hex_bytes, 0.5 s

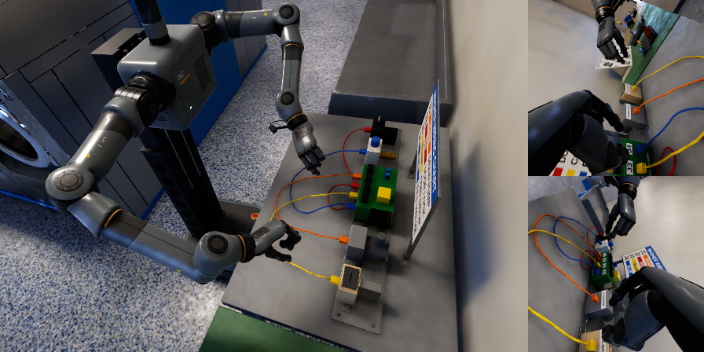R -17 685 359, 57 81 -11, 56 -29 78, 17, tips 17 23 124, 26 69 125, 6 44 75, -13 40 66. L 82 683 631, 51 81 -28, 7 29 96, 13, tips 17 -26 123, 25 -67 125, 6 -43 75, -13 -40 67. Camera 844, -9 74 66, 99 13 0

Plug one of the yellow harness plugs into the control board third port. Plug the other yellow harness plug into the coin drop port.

done
